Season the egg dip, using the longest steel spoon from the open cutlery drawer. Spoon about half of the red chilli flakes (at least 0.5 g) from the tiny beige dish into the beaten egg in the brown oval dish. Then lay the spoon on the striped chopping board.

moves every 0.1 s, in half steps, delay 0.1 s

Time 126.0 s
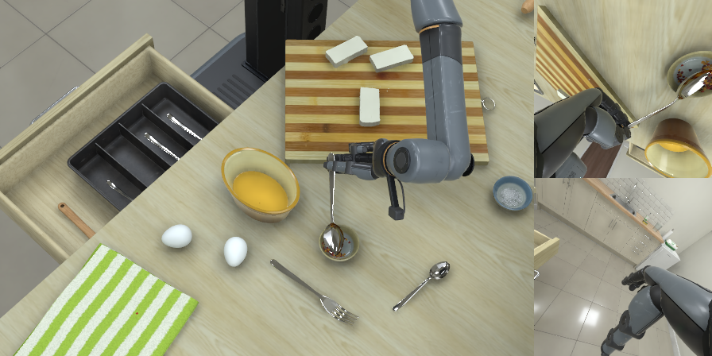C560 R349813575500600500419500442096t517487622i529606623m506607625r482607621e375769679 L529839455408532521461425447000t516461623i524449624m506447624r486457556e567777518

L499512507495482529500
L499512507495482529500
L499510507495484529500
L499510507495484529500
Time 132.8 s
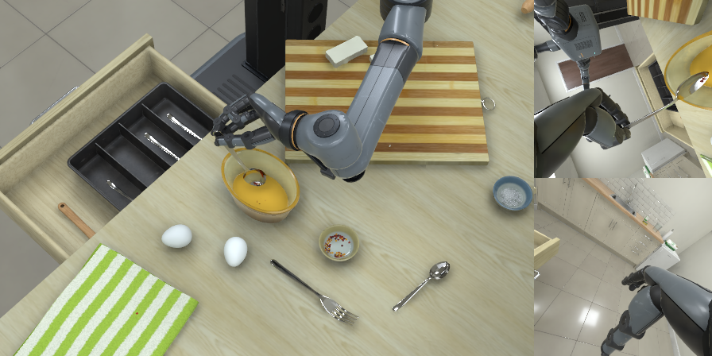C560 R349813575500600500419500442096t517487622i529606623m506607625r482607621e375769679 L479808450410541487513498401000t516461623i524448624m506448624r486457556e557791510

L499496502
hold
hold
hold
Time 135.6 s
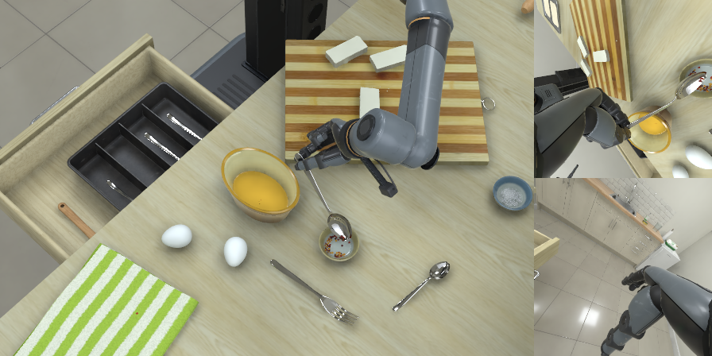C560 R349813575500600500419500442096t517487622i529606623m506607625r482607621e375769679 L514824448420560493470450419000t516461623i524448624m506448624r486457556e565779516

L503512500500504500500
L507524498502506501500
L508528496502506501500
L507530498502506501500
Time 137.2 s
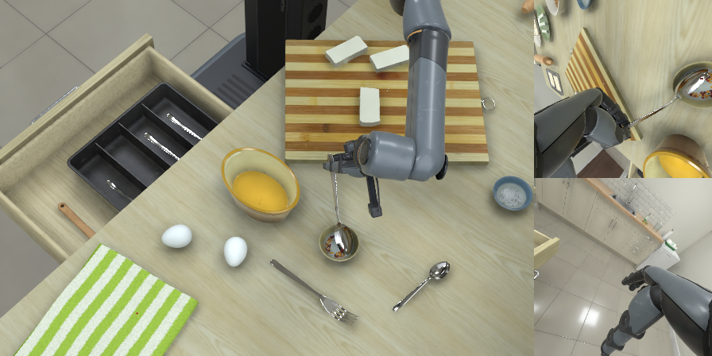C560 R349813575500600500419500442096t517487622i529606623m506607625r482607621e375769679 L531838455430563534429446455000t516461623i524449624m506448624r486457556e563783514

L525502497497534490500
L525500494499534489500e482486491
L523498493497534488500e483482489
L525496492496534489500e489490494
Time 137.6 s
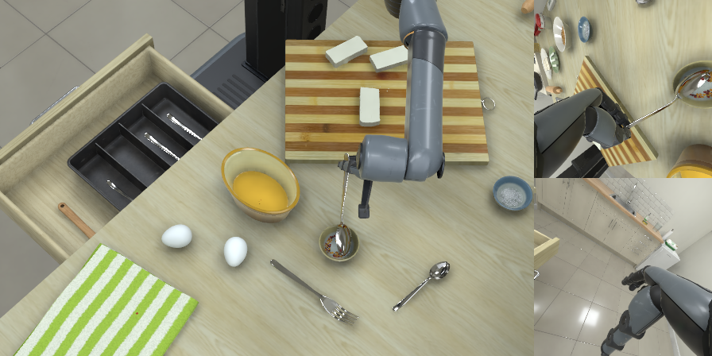C560 R349813575500600500419500442096t517487622i529606623m506607625r482607621e375770679 L537838454445568549417450476000t516461623i524449624m506448624r486457556e560781511

L522500492496532489500e492494497
L522500489496532489500e492494497
L523498487496534489500e494492498
L520498488494534488500
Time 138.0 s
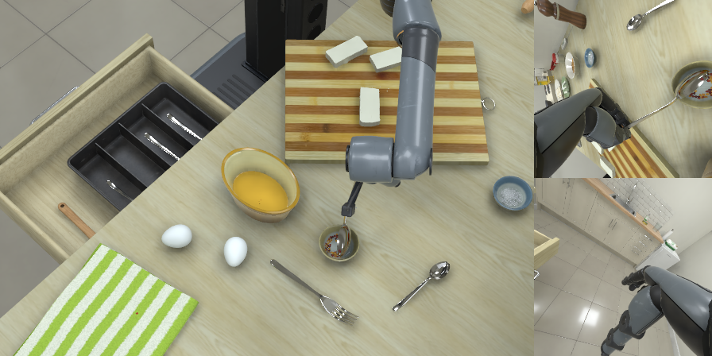C560 R349813575500600500419500442096t517487622i529606623m506607625r482607621e375769679 L543838452465573558410457500000t516461623i524449624m506448624r486457556e558780510

L517496485496532486500
L514494486497532485500
L511494486497532485500
L510494485497532485500
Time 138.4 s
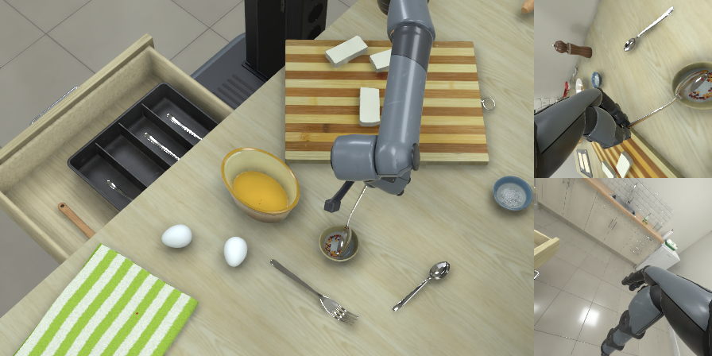C560 R349813575500600500419500442096t517487622i529606623m506607625r482607621e375769679 L547838449488578562409466524000t516461623i524449624m506448624r486457556e557779510

L508492483495532483500
L508492483495532483500
L508492483494532485500
L506494487494530485500
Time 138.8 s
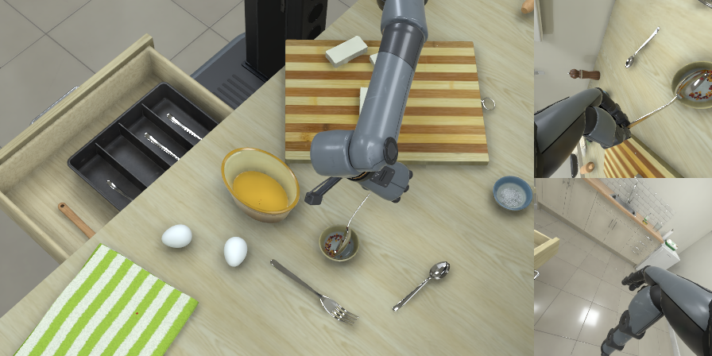C560 R349813575500600500419500442096t517487622i529606623m506607625r482607621e375769679 L550836445512580559414478547000t516461623i524449624m506448624r486457556e557777510

L504498495493530489500
L499502504492526494500
L499502507494514498500
hold
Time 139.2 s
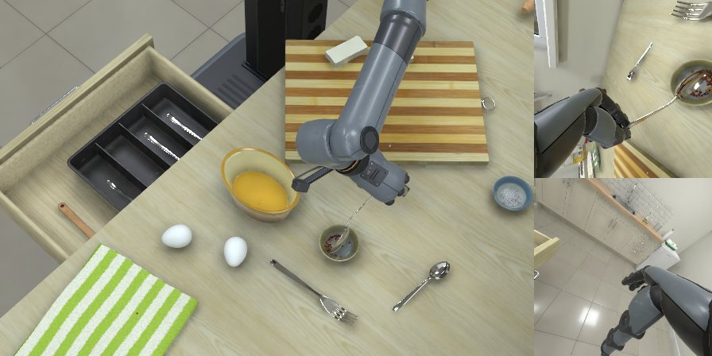C560 R349813575500600500419500442096t517487622i529606623m506607625r482607621e375769679 L551836445529581551424487564000t516461623i524449624m506448624r486457556e560774513

Lt503479491i499514493m500508495
hold
hold
hold
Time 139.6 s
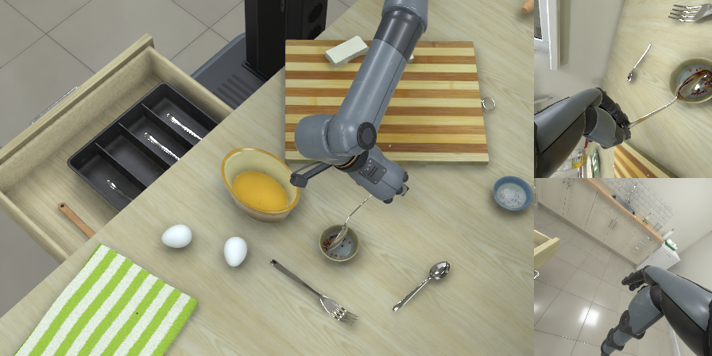C560 R349813575500600500419500442096t517487622i529606623m506607625r482607621e375769679 L551836445529581550425487564000t516461623i524449624m506448623r486457556e560774513

hold
hold
hold
L500500500500502500500
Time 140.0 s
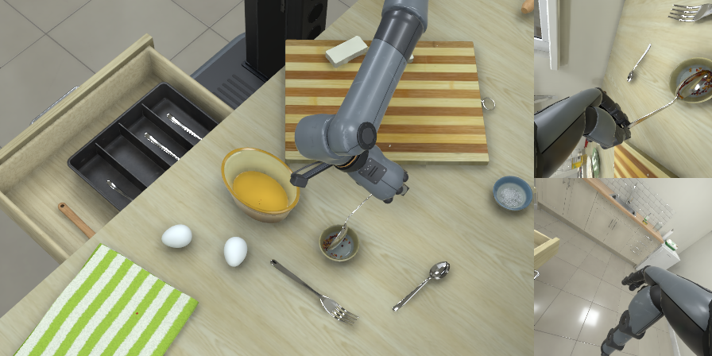C560 R349813575500600500419500442096t517487622i529606623m506607625r482607621e375769679 L551836445529582550425487564000t516461623i524449624m506448623r486457556e560774513

hold
hold
hold
hold
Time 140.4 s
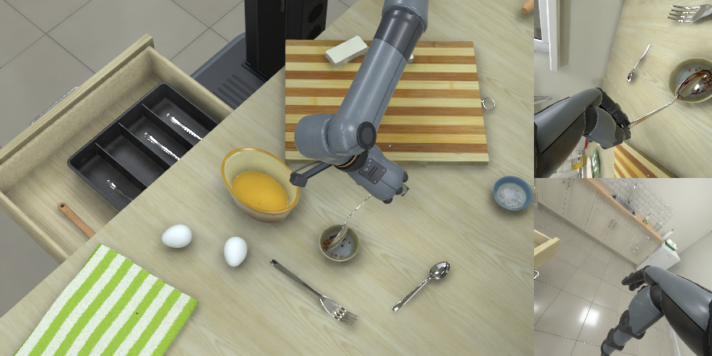C560 R349813575500600500419500442096t517487622i529606623m506607625r482607621e375769679 L551836445529582550425487565000t516461623i524449624m506448623r486457556e561774513

hold
L488488498511494496500
L478476498523488490500
L475478496523486493500
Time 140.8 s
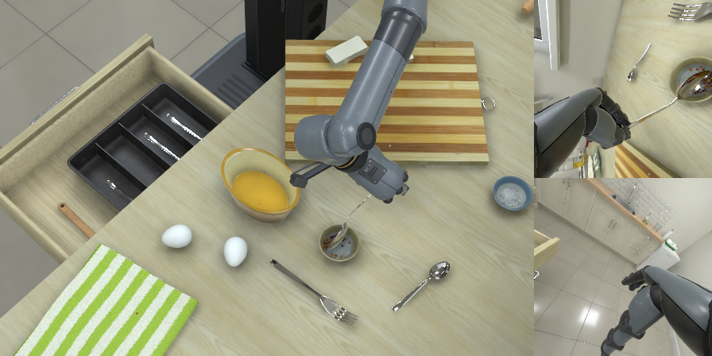C560 R350813576500600500419500442096t517487622i529606623m506607625r482607621e375769679 L550834445529578555423485562000t516461623i524449624m506448623r486457556e556777510

L480486497521486496500e450508470
L486488499518484499500e446488475
L489490504513478503500e449478480
L494494508508472509500e462480487
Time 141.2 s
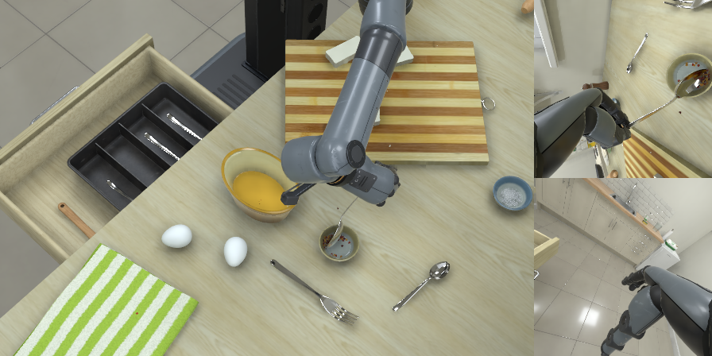C560 R349813575500600500419500442096t517487622i529606623m506607625r482607621e375769679 L545831445523568570416478549000t516461623i524448624m506448623r486457556e545776504

L501502508505474517500e484492495
L507510511501476521500
L513516513500478523500
L513516513500478526500
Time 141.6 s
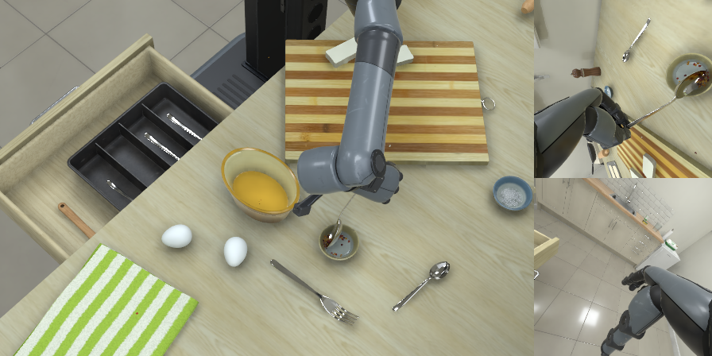C560 R349813575500600500419500442096t517487622i529606623m506607625r482607621e375769679 L545832447500567574411466531000t516461623i524448624m506448623r486457556e545775504

L510516513499480527500
L510516513499480527500
L510518513499482527500
L511520512499484527500
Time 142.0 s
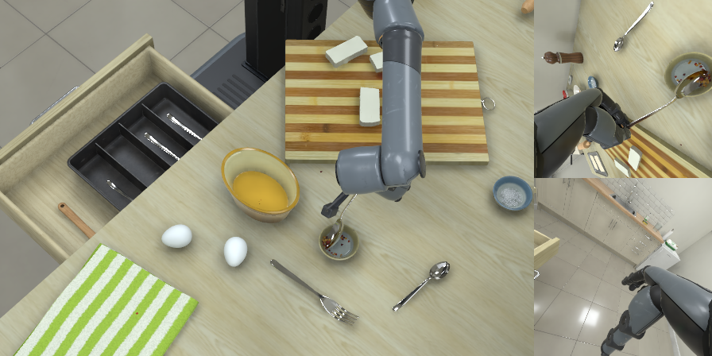C560 R349813575500600500419500442096t517487622i529606623m506607625r482607621e375769679 L546835450475564572416448518000t516461623i524448624m506448623r486457556e551777507

L511520512499484530500
L511522512498484532500
L511524509498486532500
L508524509499486530500
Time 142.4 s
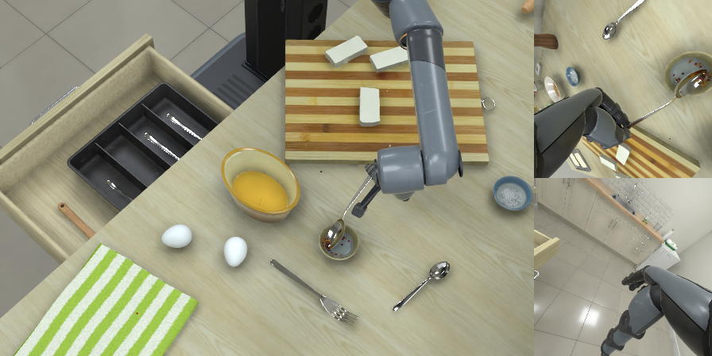C560 R349813575500600500419500442096t517487622i529606623m506607625r482607621e375769679 L548840452453557568428431509000t516461623i524448624m506448623r486457556e556780510

L505524509500486528500
L503520510503484525500
L495512509508480522500
L490508510512476520500
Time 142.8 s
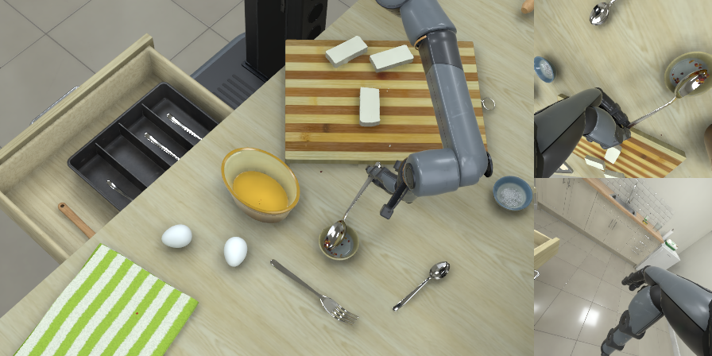C560 R349813575500600500419500442096t517487622i529606623m506607625r482607621e375769679 L548844454435544562444417500000t516461623i524448624m506448623r486457556e559784511

L487508510513476518500
L490506510512480514500
L495504506507488508500
hold
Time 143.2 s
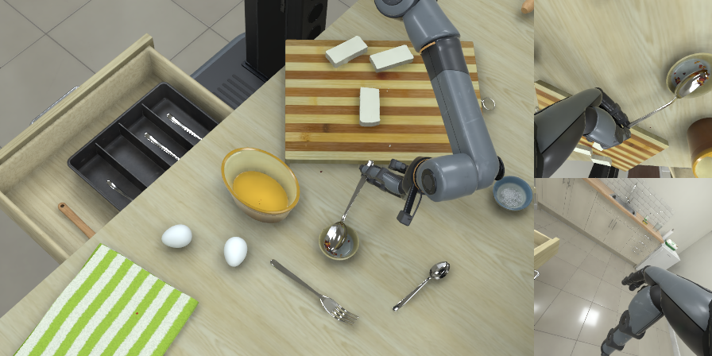C560 R349813575500600500419500442096t517487622i529606623m506607625r482607621e375769679 L545845455421530554455412484000t516461623i524449624m506448623r486457556e561787512

hold
hold
hold
hold
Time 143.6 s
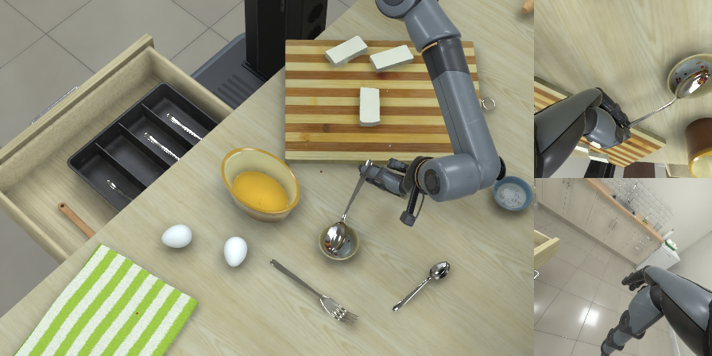C560 R349813575500600500419500442096t517487622i529606623m506607625r482607621e375769679 L545845455421530553456412483000t516461623i524449624m506448623r486457556e561787512

hold
hold
hold
hold
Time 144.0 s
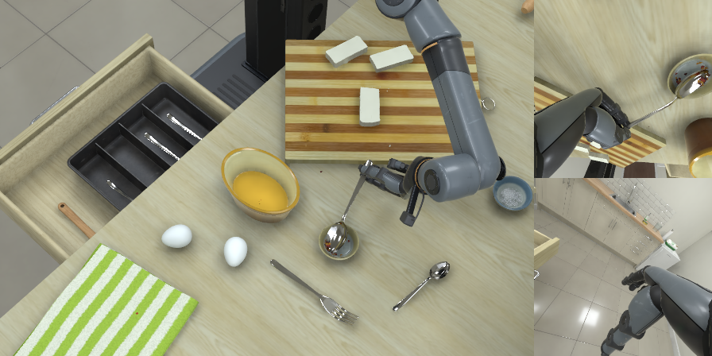C560 R349813575500600500419500442096t517487622i529606623m506607625r482607621e375769679 L545845455421530553456412483000t516461623i524449624m506448623r486457556e561787512

hold
hold
hold
hold
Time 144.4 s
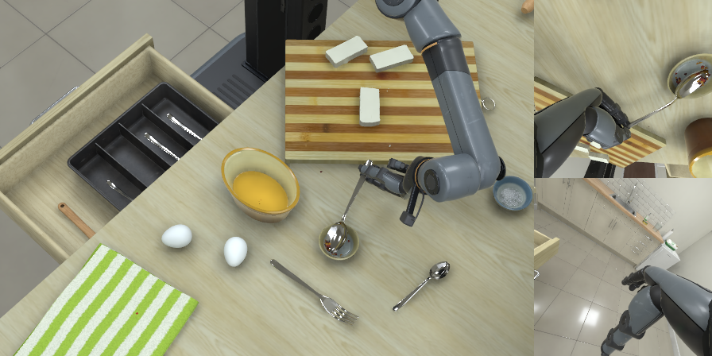C560 R349813575500600500419500442096t517487622i529606623m506607625r482607621e375769679 L545845455421530553456412483000t516461623i524449624m506448623r486457556e561787512

hold
hold
hold
hold
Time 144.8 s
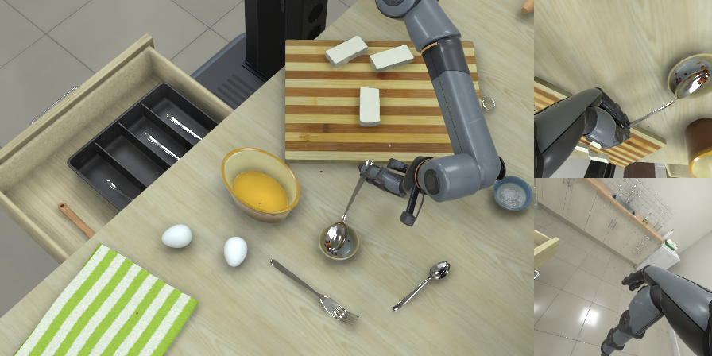C560 R349813575500600500419500442096t517487622i529606623m506607625r482607621e375769679 L545845455421530553456412483000t516461623i524449624m506448623r486457556e561787512

hold
hold
hold
hold
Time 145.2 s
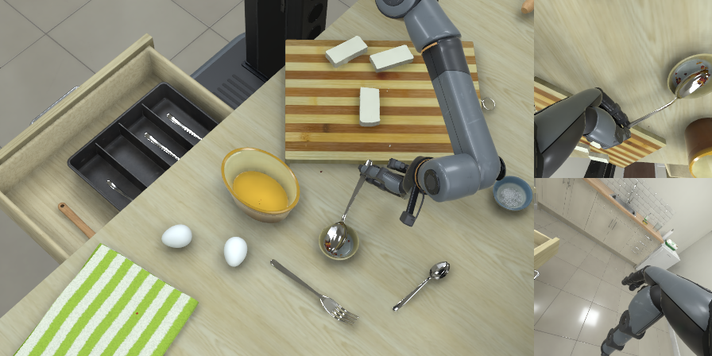C560 R349813575500600500419500442096t517487622i529606623m506607625r482607621e375769679 L545845455421530553456412483000t516461623i524449624m506448623r486457556e561787512

hold
hold
hold
hold
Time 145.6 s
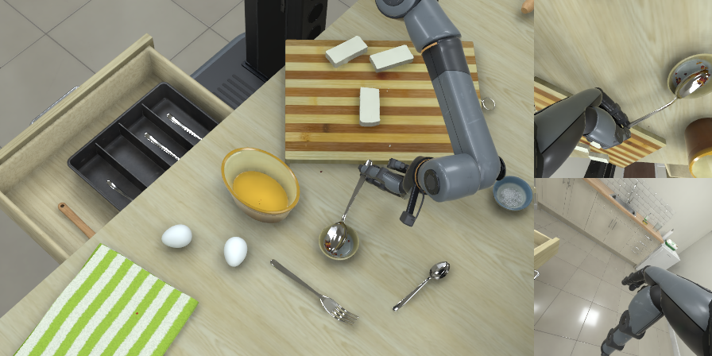C560 R349813575500600500419500442096t517487622i529606623m506607625r482607621e375769679 L545845455421530553456412483000t516461623i524449624m506448623r486457556e561787512

hold
hold
hold
hold
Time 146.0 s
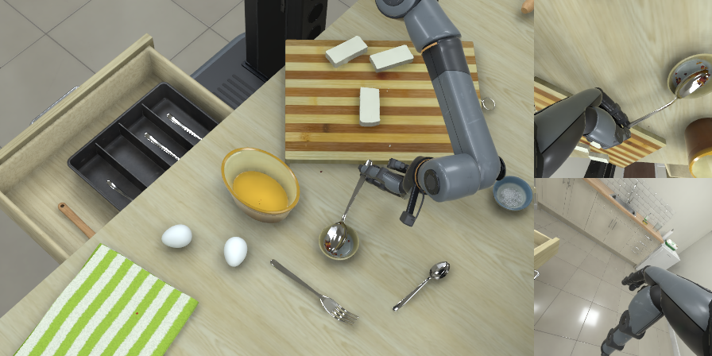C560 R349813575500600500419500442096t517487622i529606623m506607625r482607621e375769679 L545845455421530553456412483000t516461623i524449624m506448623r486457556e561787512

hold
hold
hold
hold
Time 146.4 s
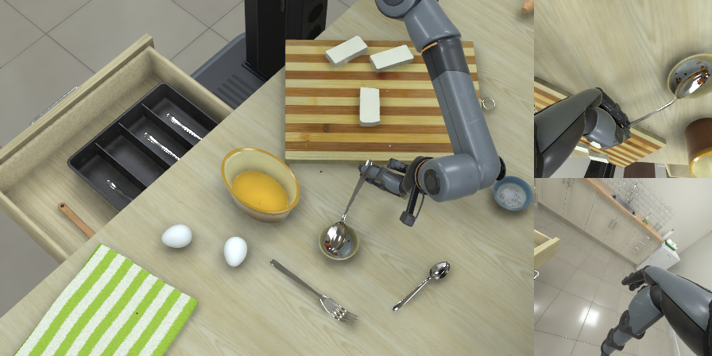C560 R349813575500600500419500442096t517487622i529606623m506607625r482607621e375769679 L545845455421530553456412483000t516461623i524449624m506448623r486457556e561787512

hold
hold
hold
hold
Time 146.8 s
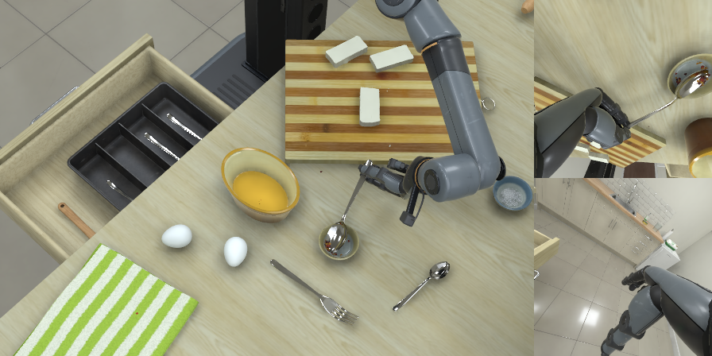C560 R349813575500600500419500442096t517487622i529606623m506607625r482607621e375769679 L545845455421530553456412483000t516461623i524449624m506448623r486457556e561787512

hold
hold
hold
hold
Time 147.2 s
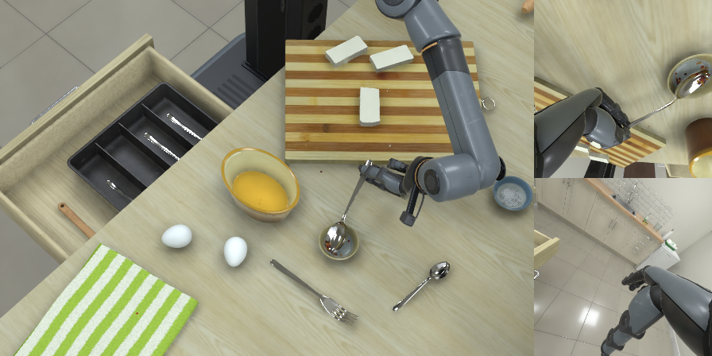C560 R349813575500600500419500442096t517487622i529606623m506607625r482607621e375769679 L545845455421530553456412483000t516461623i524449624m506448623r486457556e561787512

hold
hold
hold
hold
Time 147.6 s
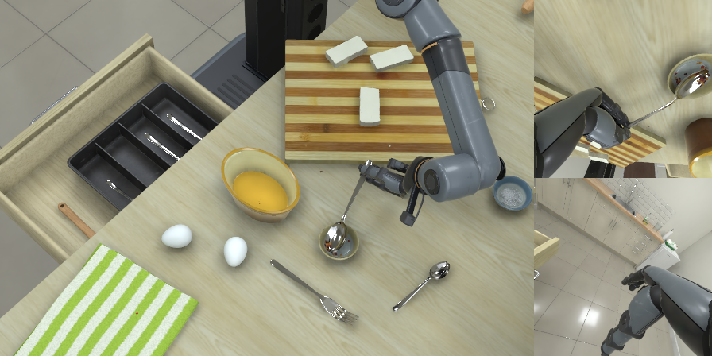C560 R349813575500600500419500442096t517487622i529606623m506607625r482607621e375769679 L545845455421530553456412483000t516461623i524449624m506448623r486457556e561787512

hold
hold
hold
hold
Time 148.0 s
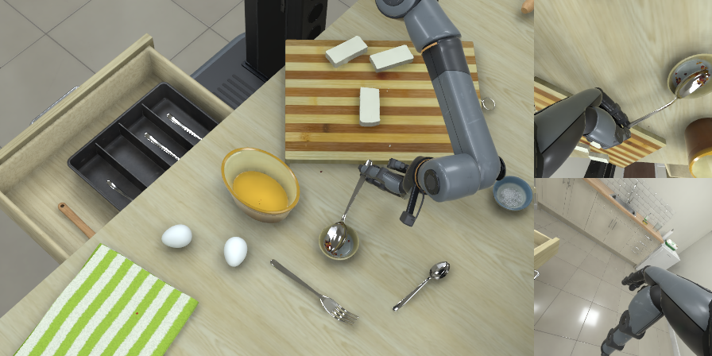C560 R349813575500600500419500442096t517487622i529606623m506607625r482607621e375769679 L545845455421530553456412483000t516461623i524449624m506448623r486457556e561787512

hold
hold
Lt504478491i499513494
hold
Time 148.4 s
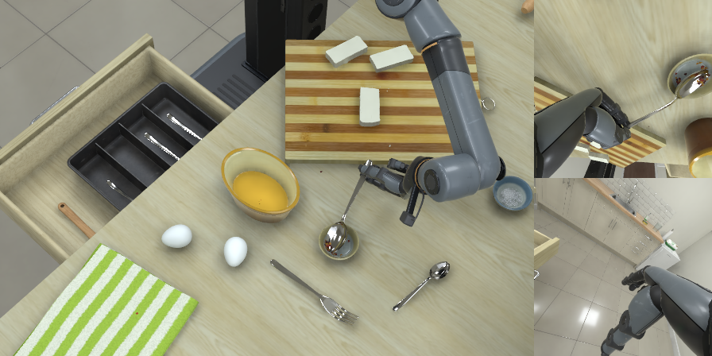C560 R349813575500600500419500442096t517487622i529606623m506607625r482607621e375769679 L545845455421530553456412483000t516461623i524449624m506448623r486457556e561787512

hold
hold
hold
hold
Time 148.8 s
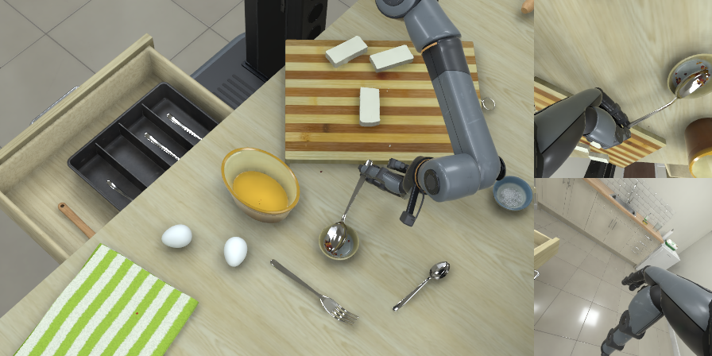C560 R349813575500600500419500442096t517487622i529606623m506607625r482607621e375769679 L545845455421530553456412483000t516461623i524448624m506448623r486457556e561787512

hold
hold
hold
hold
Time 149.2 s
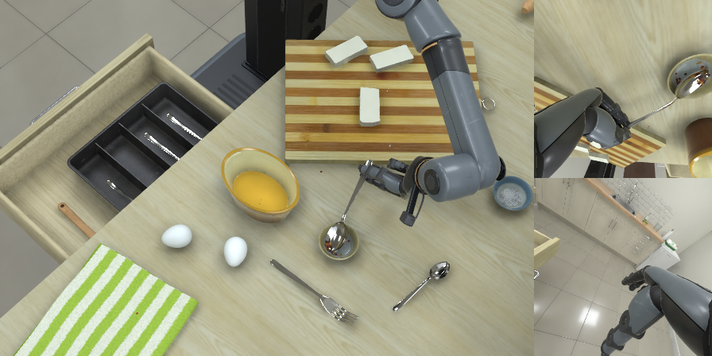C560 R349813575500600500419500442096t517487622i529606623m506607625r482607621e375769679 L545845455421530553456412483000t516461623i524448624m506448623r486457556e561787512

hold
hold
hold
hold
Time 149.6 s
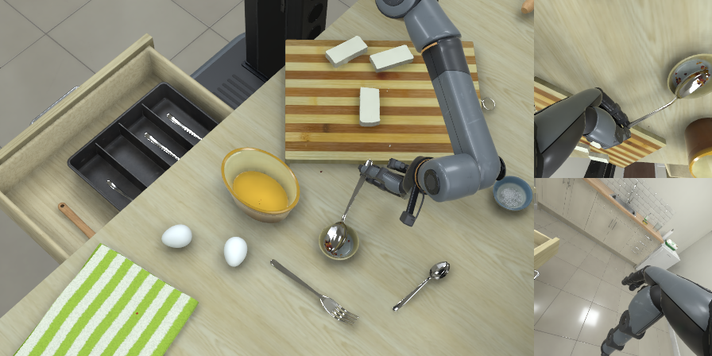C560 R349813575500600500419500442096t517487622i529606623m506607625r482607621e375769679 L545845455421530553456412483000t516461623i524448624m506448623r486457556e561787512

hold
hold
hold
hold
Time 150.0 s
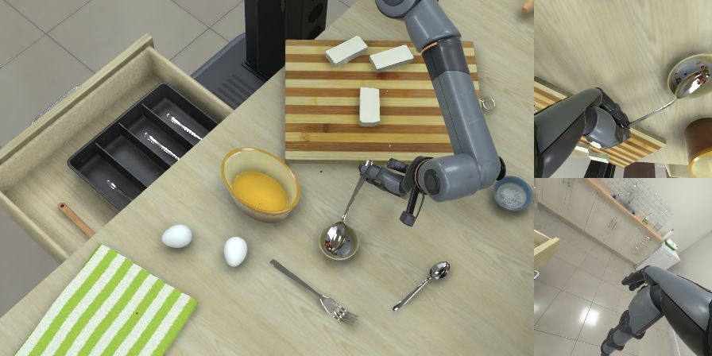C560 R349813575500600500419500442096t517487622i529606623m506607625r482607621e375769679 L545845455421530553456412483000t516461623i524448624m506448623r486457556e561787512

hold
hold
hold
hold
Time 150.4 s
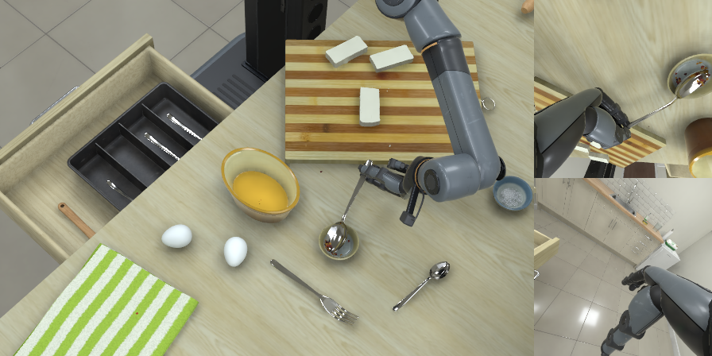C560 R349813575500600500419500442096t517487622i529606623m506607625r482607621e375769679 L545845455421530553456412483000t516461623i524448624m506448623r486457556e561787512

hold
hold
hold
hold
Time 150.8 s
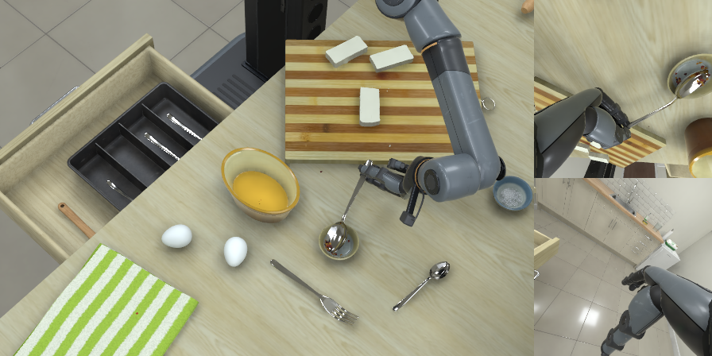C560 R349813575500600500419500442096t517487622i529606623m506607625r482607621e375769679 L545845455421530553456412483000t516461623i524448624m506448623r486457556e561787512

hold
hold
hold
hold
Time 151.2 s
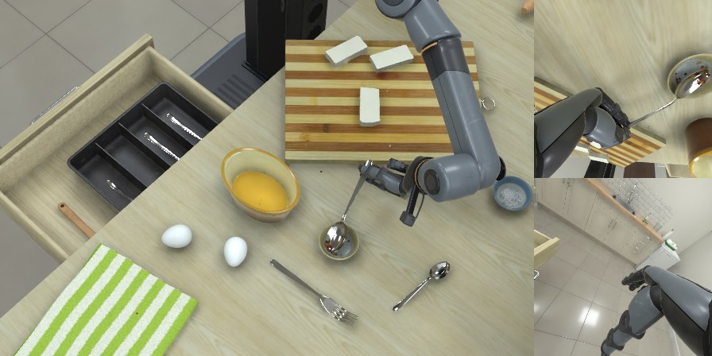C560 R349813575500600500419500442096t517487622i529606623m506607625r482607621e375769679 L545845455421530553456412483000t516461623i524448624m506448623r486457556e561787512

hold
hold
hold
hold
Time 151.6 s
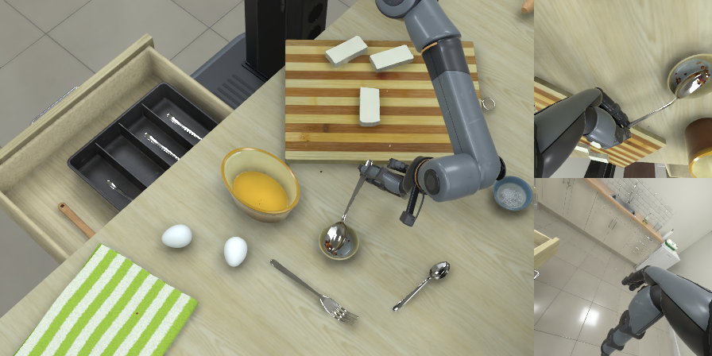C560 R349813575500600500419500442096t517487622i529606623m506607625r482607621e375769679 L545845455421530553456412483000t516461623i524448624m506448623r486457556e561787512

hold
hold
hold
hold
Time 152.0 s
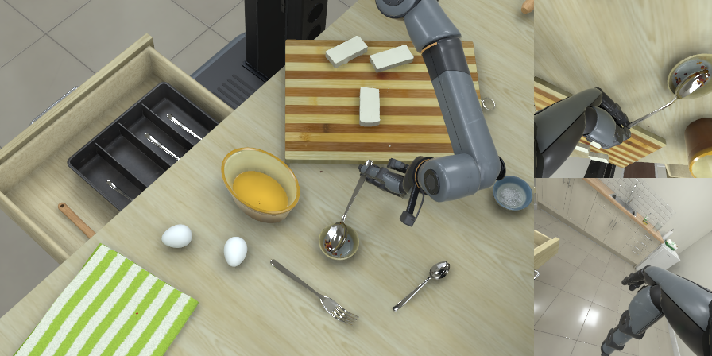C560 R349813575500600500419500442096t517487622i529606623m506607625r482607621e375769679 L545845455421530553456412483000t516461623i524448624m506448623r486457556e561787512

hold
hold
hold
hold
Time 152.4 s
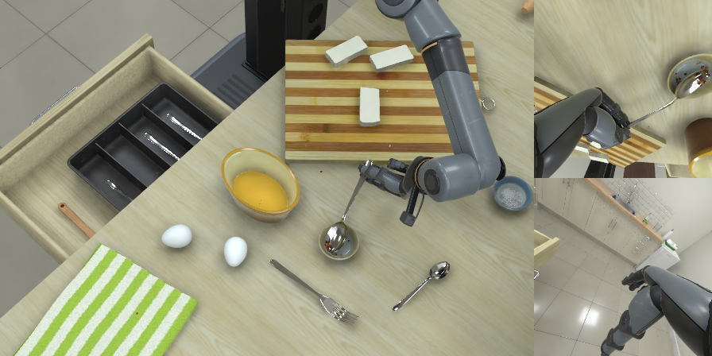C560 R349813575500600500419500442096t517487622i529606623m506607625r482607621e375769679 L545845455421530553456412483000t516461623i524448624m506448623r486457556e561787512

hold
hold
hold
hold
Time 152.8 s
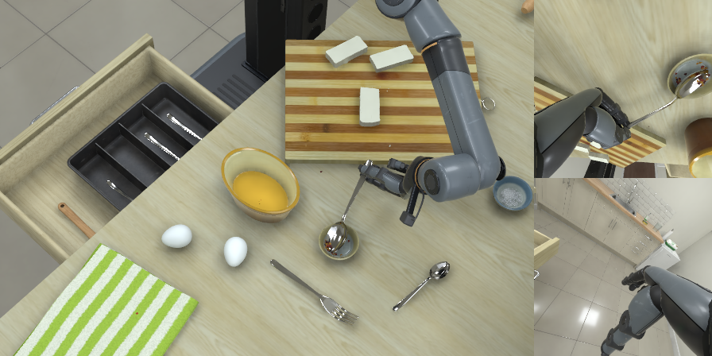C560 R349813575500600500419500442096t517487622i529606623m506607625r482607621e375769679 L545845455421530553456412483000t516461623i524448624m506448623r486457556e561787512

hold
hold
hold
hold
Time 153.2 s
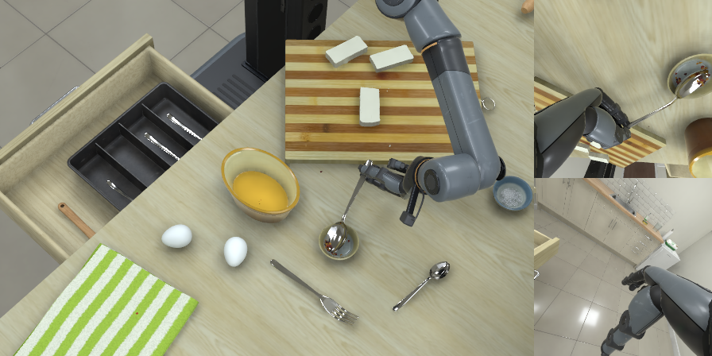C560 R349813575500600500419500442096t517487622i529606623m506607625r482607621e375769679 L545845455421530553456412483000t516461623i524448624m506448623r486457556e561787512

hold
hold
hold
hold
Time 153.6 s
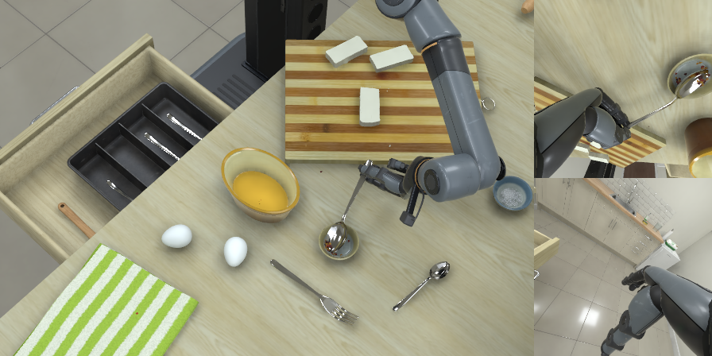C560 R349813575500600500419500442096t517487622i529606623m506607625r482607621e375769679 L545845455421530553456412483000t516461623i524448624m506448623r486457556e561787512

hold
hold
hold
hold
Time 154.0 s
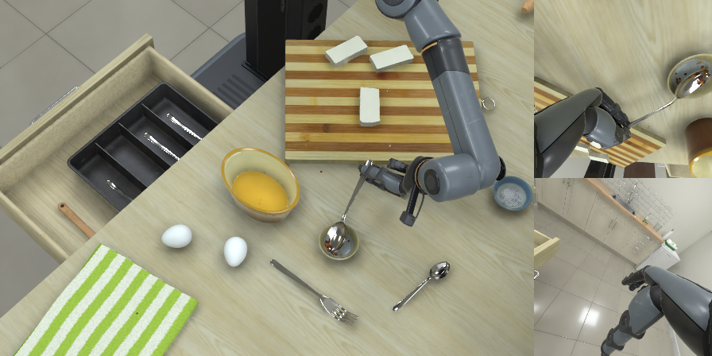C560 R349813575500600500419500442096t517487622i529606623m506607625r482607621e375769679 L545845455421530553456412483000t516461623i524448624m506448623r486457556e561787512

hold
hold
hold
hold
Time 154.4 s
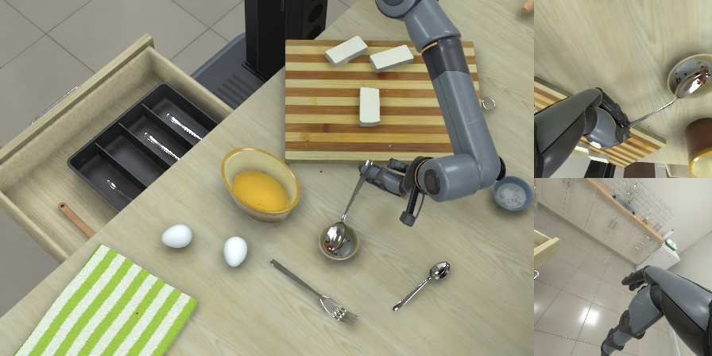C560 R349813575500600500419500442096t517487622i529606623m506607625r482607621e375769679 L545845455421530553456412483000t516461623i524448624m506448623r486457556e561787512

hold
hold
hold
hold
